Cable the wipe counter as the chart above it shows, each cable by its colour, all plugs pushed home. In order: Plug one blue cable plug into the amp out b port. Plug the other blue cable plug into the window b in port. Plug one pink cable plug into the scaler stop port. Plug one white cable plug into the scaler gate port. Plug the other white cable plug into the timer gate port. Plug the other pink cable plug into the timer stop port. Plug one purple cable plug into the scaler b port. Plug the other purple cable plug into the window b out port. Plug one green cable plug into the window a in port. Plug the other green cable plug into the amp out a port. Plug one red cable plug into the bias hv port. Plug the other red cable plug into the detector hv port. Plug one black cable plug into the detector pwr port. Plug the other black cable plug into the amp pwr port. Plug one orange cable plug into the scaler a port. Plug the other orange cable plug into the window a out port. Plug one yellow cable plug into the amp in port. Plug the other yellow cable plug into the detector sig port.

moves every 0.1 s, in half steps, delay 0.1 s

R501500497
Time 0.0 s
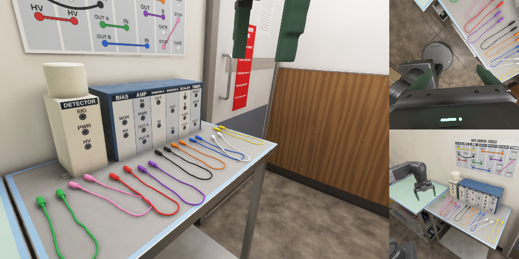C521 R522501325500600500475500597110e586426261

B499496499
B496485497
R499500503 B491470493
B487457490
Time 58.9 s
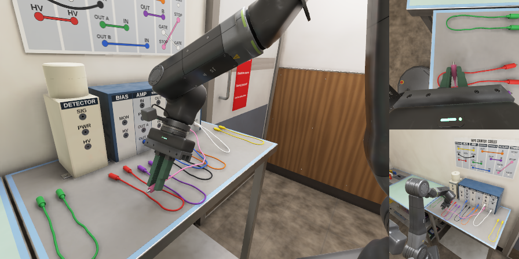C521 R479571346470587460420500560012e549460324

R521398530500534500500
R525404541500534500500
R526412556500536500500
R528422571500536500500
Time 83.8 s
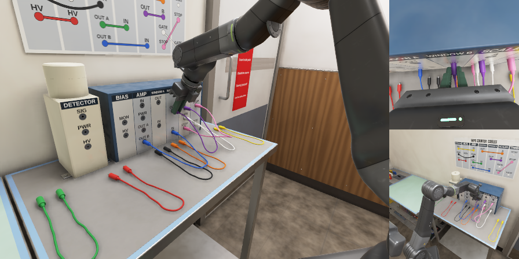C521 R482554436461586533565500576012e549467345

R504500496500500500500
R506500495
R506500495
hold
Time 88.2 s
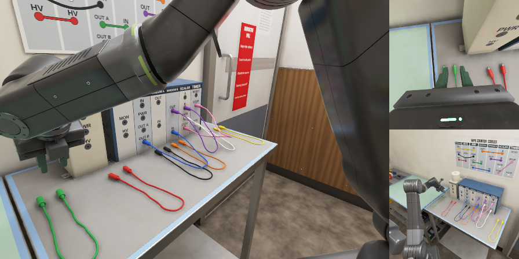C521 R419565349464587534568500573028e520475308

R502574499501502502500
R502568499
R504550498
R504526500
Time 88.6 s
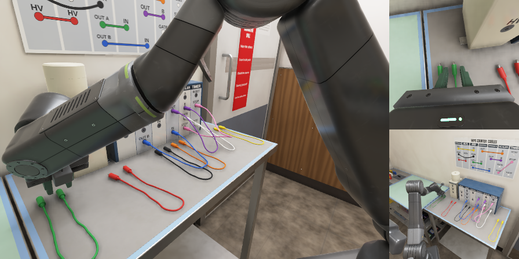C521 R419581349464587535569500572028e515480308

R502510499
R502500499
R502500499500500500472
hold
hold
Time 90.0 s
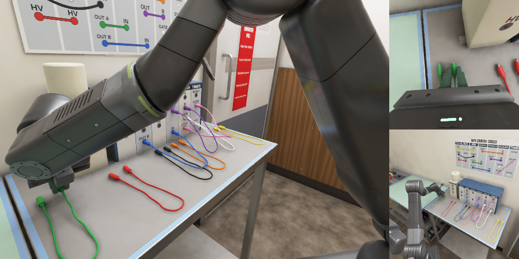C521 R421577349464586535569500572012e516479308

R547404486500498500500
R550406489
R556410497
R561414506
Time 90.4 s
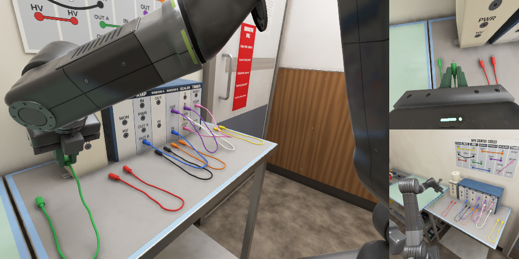C521 R431557347463586534568500573012e530467306

R566420516
R570424528
R571432539502498499500
R571436545
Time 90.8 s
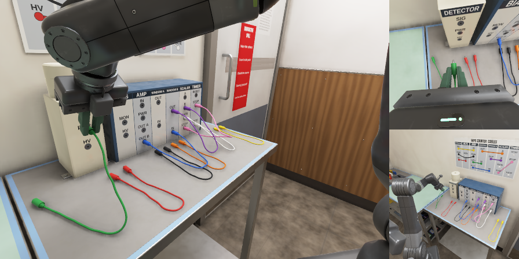C521 R445539351463586534568500573012e548458306

R572440547
R572442551499500498500
R570450559
R567458567500500500500
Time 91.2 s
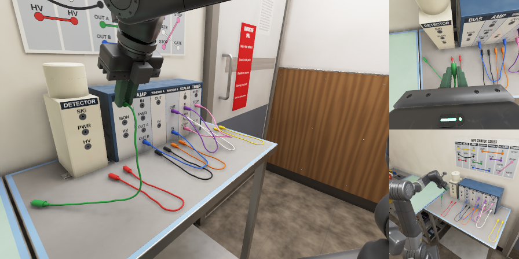C521 R461527362463587534567500574012e563453307

R557472579
R546488589500498500500
R534508595
R523524596
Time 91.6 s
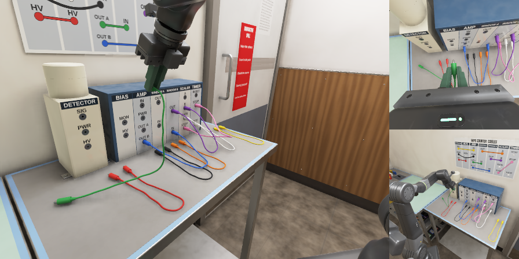C521 R473522381462587533566501575012e569452310

R515546589502500499500
R512562579
R511574568
R511580559
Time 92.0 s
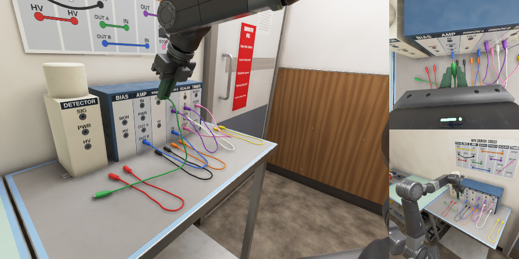C521 R476534400463587533566500575012e563454319

R510586551
R509590545
R508588538501498502500
R507580532
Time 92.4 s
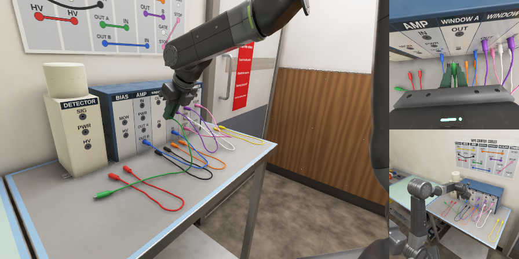C521 R478554412462587533566500575012e554459329

R505554520
R503528510
R502510504
R503504501
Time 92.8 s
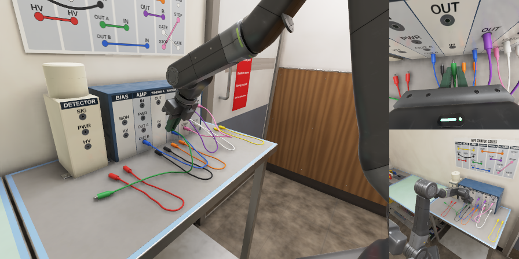C521 R478564416462586533566500575012e549463335

R502502499
hold
hold
hold
R488498508
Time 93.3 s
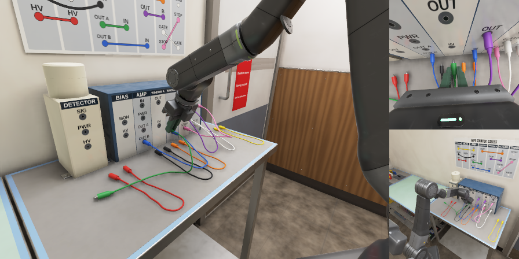C521 R478565416462586533566500575012e549464336

R478498518
R476500519
R479498517
R483496515
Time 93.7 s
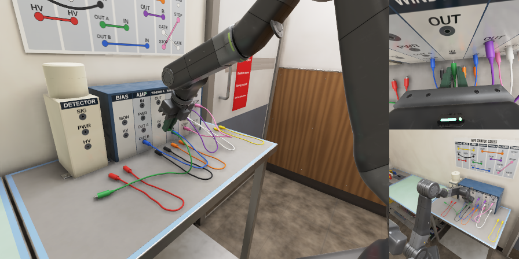C521 R475565419462586533566500575012e546466338

R486496512
R486498512503500501500
R484498512504500503500
R483498515
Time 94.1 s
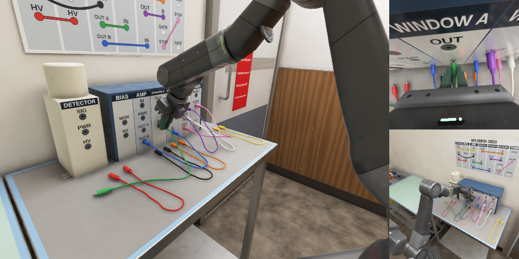C521 R471565422462586533566500575012e543468340

R481498516504500504500
R483498515
R489498510
R496498502502500504500
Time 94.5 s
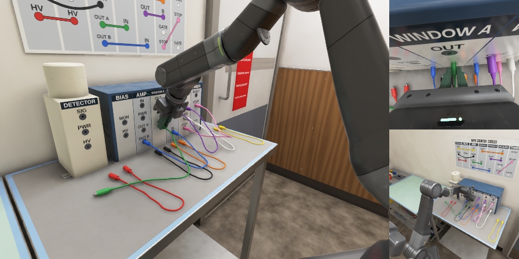C521 R470565423462586533566500575012e542469341

R504498496500500500500
R506498495
hold
hold
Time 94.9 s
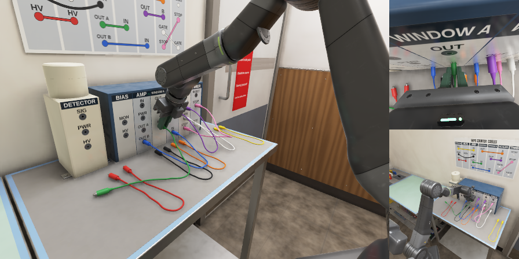C521 R470565423462586533566500576012e543468341

R504498496500500500516
hold
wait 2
R504496496
hold
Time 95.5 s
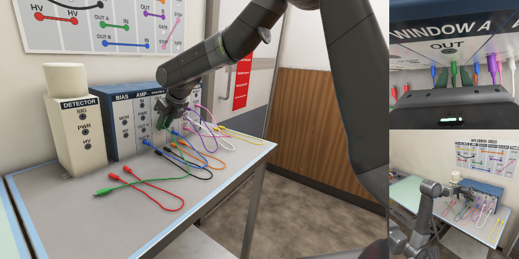C521 R471565423462586533566500576028e543468340

R507488492
R514470479500496500500
R509462460500486500500
R494472443500474500500
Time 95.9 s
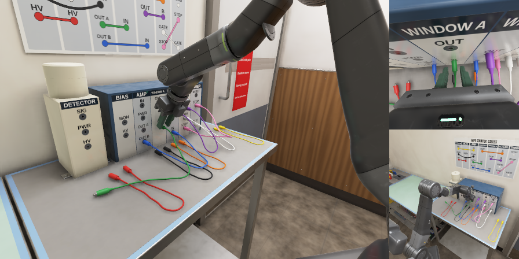C521 R472562421461586533565500576028e545466338

R479486435500466500500
R475492432499464498500
R473492433500462500500
R474494435500462500500
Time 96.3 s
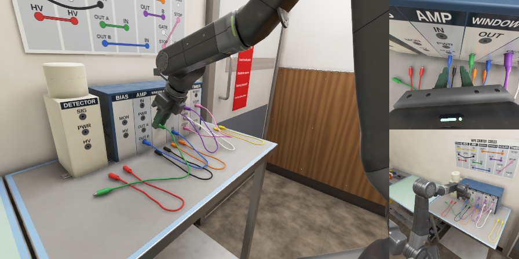C521 R468558407456587523545499589028e549463333

R474496435500464500500
R474494435498464501500
R474496435498462501500
R474498435500462500500
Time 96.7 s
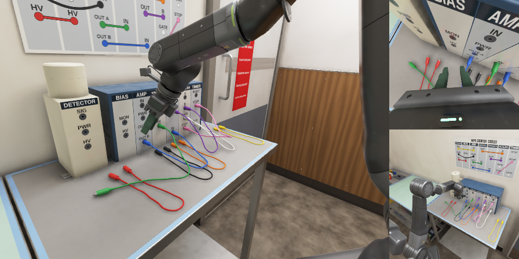C521 R462557393451587510518500598028e549461329

R474500435500464500500
R473500433500464500500
R474504435500462500500
R474506435498462501500
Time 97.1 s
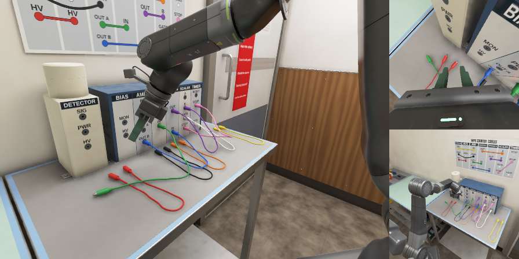C521 R456558379450587496490499599028e547462327

R474510435497464499500
R476512434499464498500
R475514436500464500500
R476514438500466500500
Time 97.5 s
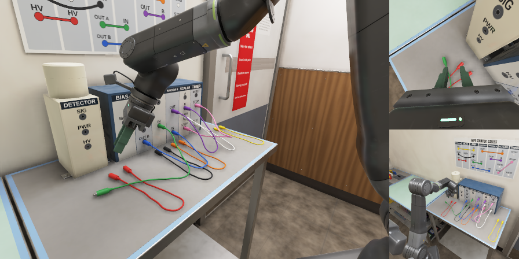C521 R450560365454587481462500592028e542464326

R483514453500474500500
R492506470499484503500
R497502486498492501500
R501500493500496500500
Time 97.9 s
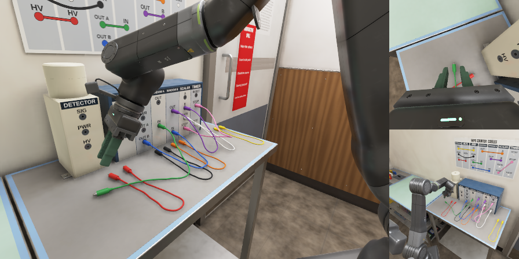C521 R445563354458587472444500583028e537466325

R500500496
hold
hold
hold
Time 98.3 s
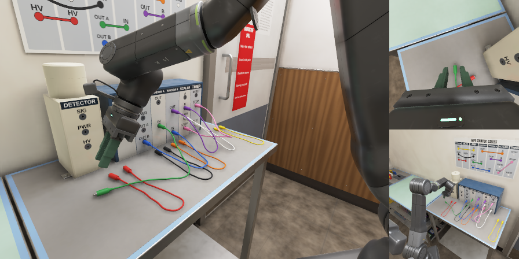C521 R445563354459587472443500582028e537466325

hold
hold
R504498498
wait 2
R503520496500502500500
R501544497500504500500
R500566496500504500500
R500574496500504500500
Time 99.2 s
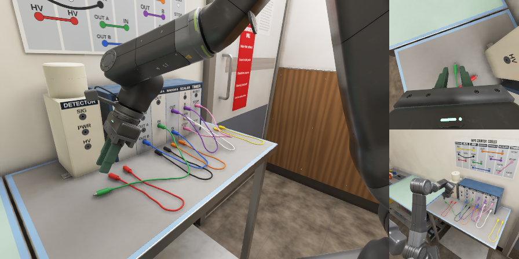C521 R445568353459587472444500583028e535467325

R501568497
R502550499
R504526498
R504510498
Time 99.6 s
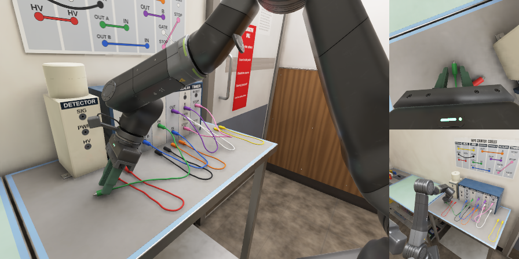C521 R444583353459587473445500584028e529472328

hold
hold
R502498499500500500472
hold
hold
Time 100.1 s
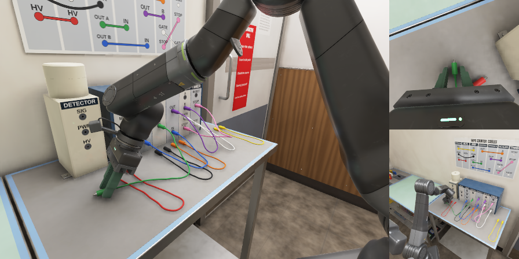C521 R445585353458587473446500584028e528473328

hold
hold
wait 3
R504472498
R507444496501504502500
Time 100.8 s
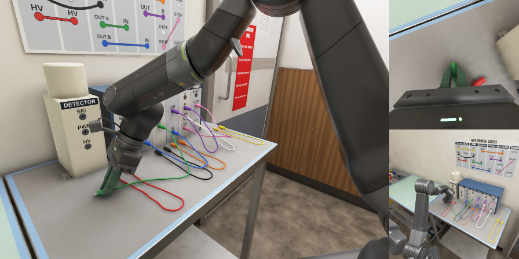C521 R445584353459587473446501584012e528473328

R516418496501514502500
R526406498500524500500
R533400504500532500500
R538404510500534500500
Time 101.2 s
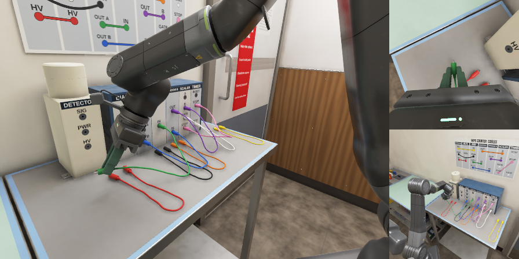C521 R449566353455587479457500590012e539465323

R543412519500536500500
R546422526500536500500
R547430532500536500500
R548438539500536500500
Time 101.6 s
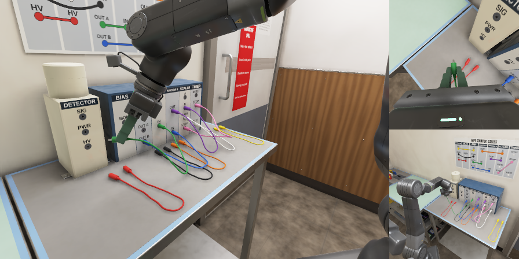C521 R458547358450586492484500599012e555456316

R545446542500536500500
R539456548502538499500
R531466554501538497500
R522478558500536500500
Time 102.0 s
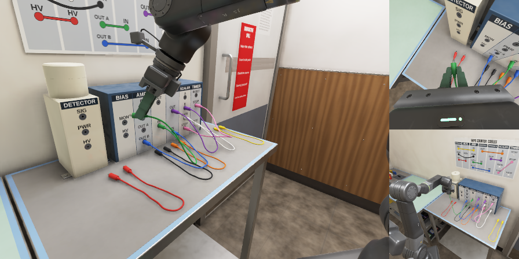C521 R467536368450587506512500599012e566453313

R510494566500536500500
R502510572502536499500
R497534575502536499500
R493554575500536500500
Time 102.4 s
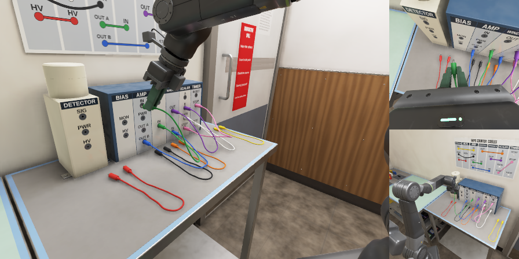C521 R469536384454587519539500592012e564453315

R493572568500532500500
R495584558503526501500
R496586546503522501500
R498580537500518500500
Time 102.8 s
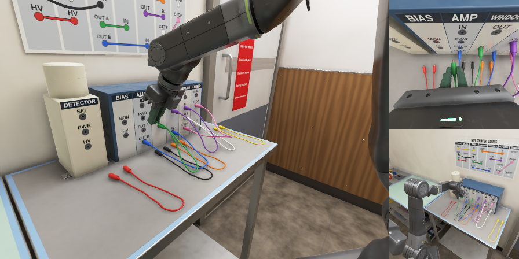C521 R468553398460587529559500581012e553459324

R500556522500512500500
R500528509
R501512502500502500500
R503506501500502500500
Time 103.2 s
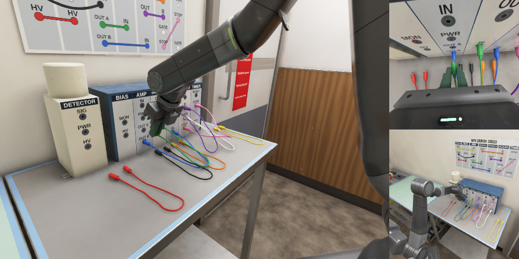C521 R467564403462587532565500576012e545463330

hold
hold
hold
R490500507504500503500
R478500518
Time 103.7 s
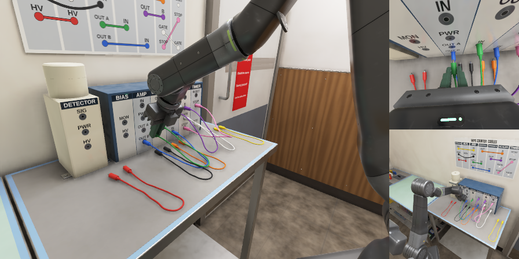C521 R467565403462587532565500576012e545464330

R477500520502500504500
R479498517502500504500
R482496513
R486498512503500501500
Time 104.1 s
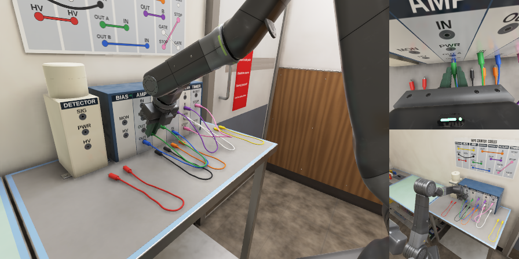C521 R462565407460585534566500576012e541466332

R487496513
R485496514502500504500
R483498515503500505500
R483498515
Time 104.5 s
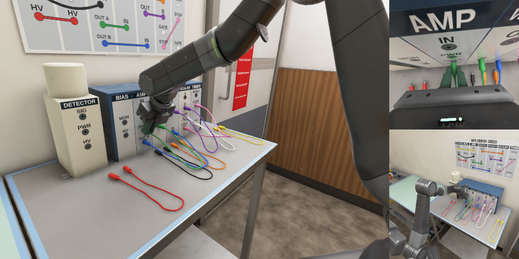C521 R460565410460585534565500576012e539468334

hold
R489498510
R496498502504500503500
R504498496503500501500
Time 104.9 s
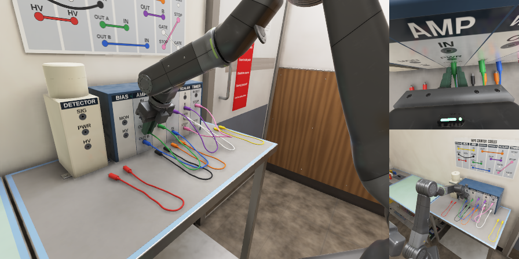C521 R459565410460585534566500576012e539468335

R506498495
R506498495500500500500
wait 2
R505498497499500498515
hold
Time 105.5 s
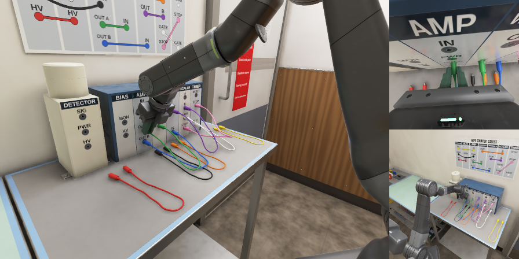C521 R459565410460585535566500576012e539468334

hold
hold
hold
hold
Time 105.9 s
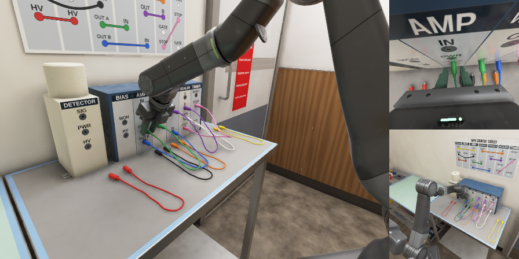C521 R459565410461585535565500576027e539468334

R505490493
R513474485
R510466466
R495470440
